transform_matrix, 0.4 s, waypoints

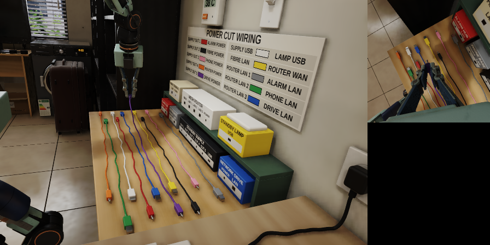R 469 301 874, 8 32 -94, 97 -23 1, 11. Camera 307 -653 1129, 36 86 -36, 93 -36 8
matrix: 0.213 0.974 0.082 0.469 0.919 -0.229 0.321 0.301 0.331 0.007 -0.944 0.874; gripper: 0.011

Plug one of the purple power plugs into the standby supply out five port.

matrix: 0.469 0.867 0.167 0.494 0.819 -0.498 0.286 0.227 0.332 0.003 -0.943 0.896; gripper: 0.000
